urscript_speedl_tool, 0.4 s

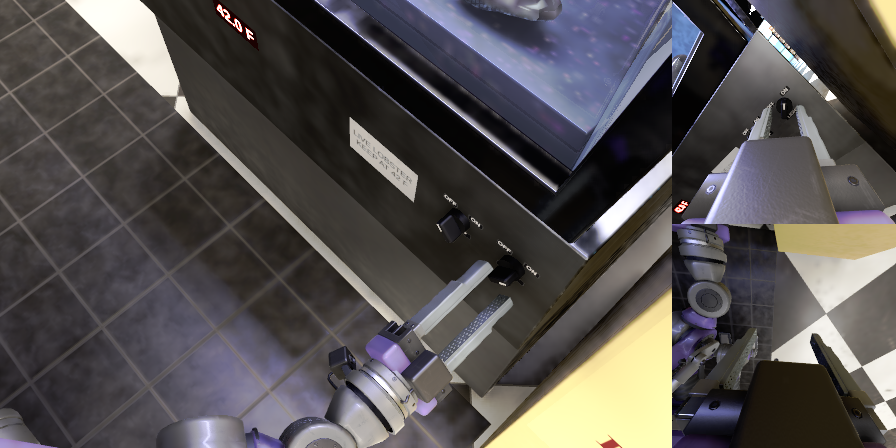R 47 525 -50, 0 100 0, 68 0 -74, 80. L 140 630 244, 73 0 68, 51 67 -54, 36. Camera 1150, -2 89 45, 100 3 0

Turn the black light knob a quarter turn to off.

speedl(in_tool([0.000, 0.000, 0.000, 0.00, 0.00, 0.00]), a=5) # right
rq_move(0) # right
speedl(in_tool([0.001, 0.001, 0.031, 0.00, 0.00, 0.09]), a=5) # left
rq_move(141) # left
